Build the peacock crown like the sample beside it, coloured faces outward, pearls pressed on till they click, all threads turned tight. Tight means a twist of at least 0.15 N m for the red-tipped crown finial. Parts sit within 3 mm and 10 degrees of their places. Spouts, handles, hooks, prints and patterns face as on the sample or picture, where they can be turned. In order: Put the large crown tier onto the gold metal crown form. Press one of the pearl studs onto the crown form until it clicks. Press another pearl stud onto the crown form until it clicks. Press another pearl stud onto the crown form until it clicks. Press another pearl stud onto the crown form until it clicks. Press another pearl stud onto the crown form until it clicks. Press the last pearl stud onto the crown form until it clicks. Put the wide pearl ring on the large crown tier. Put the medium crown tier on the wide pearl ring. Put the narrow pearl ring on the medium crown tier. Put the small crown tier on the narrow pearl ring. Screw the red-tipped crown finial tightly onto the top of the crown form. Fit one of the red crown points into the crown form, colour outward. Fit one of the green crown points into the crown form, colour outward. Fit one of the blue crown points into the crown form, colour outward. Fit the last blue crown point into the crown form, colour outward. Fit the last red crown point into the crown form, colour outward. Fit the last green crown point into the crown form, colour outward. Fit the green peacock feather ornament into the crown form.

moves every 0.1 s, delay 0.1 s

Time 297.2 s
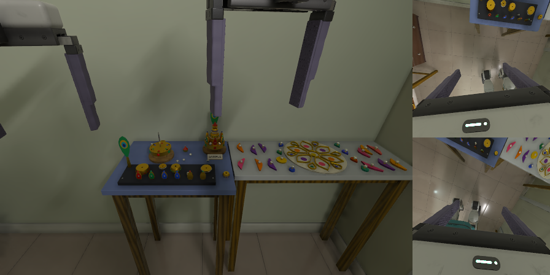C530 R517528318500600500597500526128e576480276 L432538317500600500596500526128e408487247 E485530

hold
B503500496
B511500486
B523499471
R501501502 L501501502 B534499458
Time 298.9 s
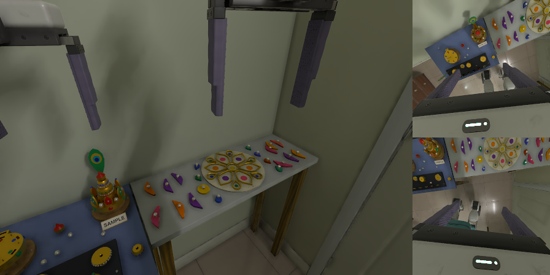C530 R517528318500600500597500526128e577480275 L432538317500600499596500526128e409487247 E485530

L498499498
hold
hold
hold
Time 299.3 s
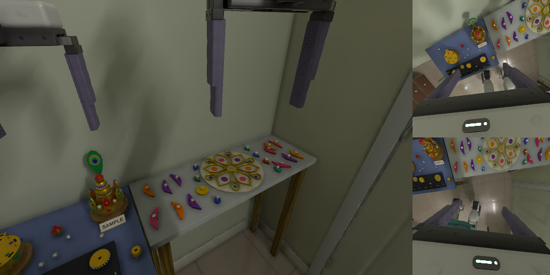C530 R517528318500600500597500526128e576480276 L432538316500600500596500526128e408487247 E485530

hold
E501500
E515504
E542510
E576519
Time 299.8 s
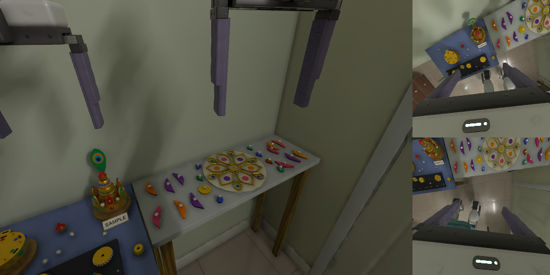C530 R518528317500600500597500525128e577480275 L433538317500600500597500525128e408487248 E486530

E607526
E626531
E632533
E623530
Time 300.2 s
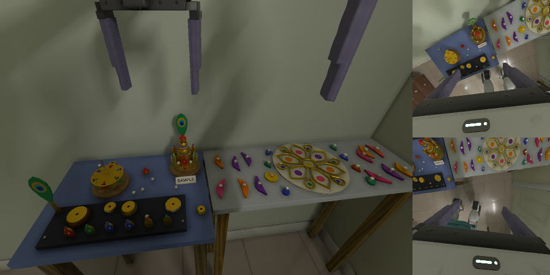C537 R558525298500600500597500477128e591477233 L482535337500600500597500478128e429484287 E513536

E600525
E565516
hold
hold
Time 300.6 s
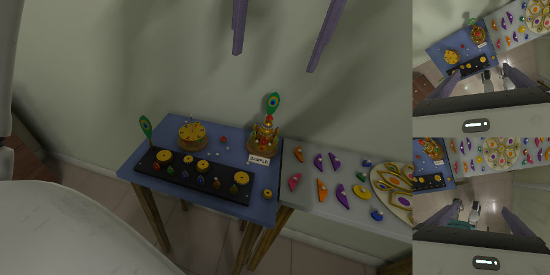C543 R581523270500600500581500442128e586475197 L526533335500600500581500442128e458482310 E536542

hold
hold
hold
hold
L495506501500498500460
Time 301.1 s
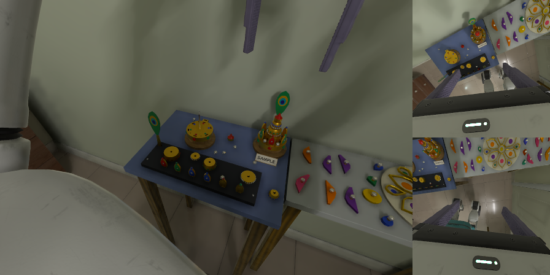C543 R583523266500600500579500438128e585475193 L531533334500600500579500438128e461482311 E538543

L488513502500496500460
L479523505500493500460
L471531506500491500500
L467536506500490500500e461514516
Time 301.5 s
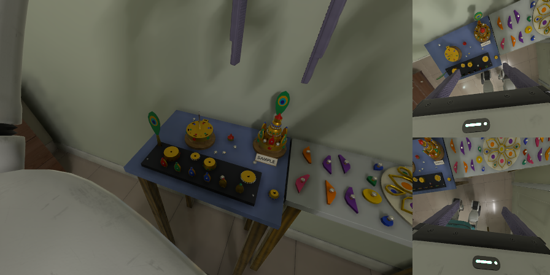C543 R583523266500600500579500438128e585475193 L526539335500600500582500443128e455483314 E538543

L466537507500490500460e461521519
L466537507499489500469e463524517
L466538506499489500500e465526515
L466538506500489501500e465529514
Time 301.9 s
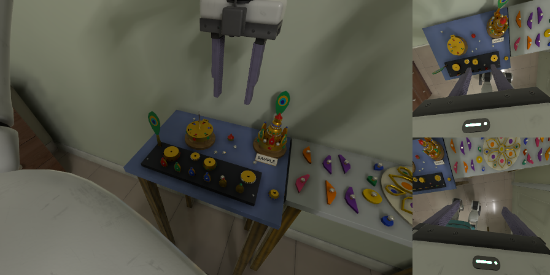C543 R583523266500600500579500438128e585475193 L509557338500600500591500459058e437491321 E538543

L466537507500489501500e466533513
L466537507500490500500e466533508
L466537507500490500500e466534504
L466537507500489500500e469533501
